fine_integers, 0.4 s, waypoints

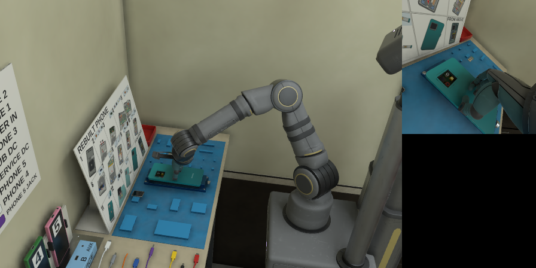R 489 -40 36, 13 13 -98, 6 -99 -12, 7, tips 15 26 90, 14 55 93, 5 37 62. Base. Camera 265 979 928, 12 -81 -57, -99 -16 3
48890,-3991,3642,-30050,-850,-1993,721,1499,2619,9032,1426,5538,9264,537,3662,6210,0,0,0

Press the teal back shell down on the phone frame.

48830,-3772,3024,-30029,-847,-1981,765,1491,2633,9032,1345,5546,9266,534,3663,6221,-4,0,-1
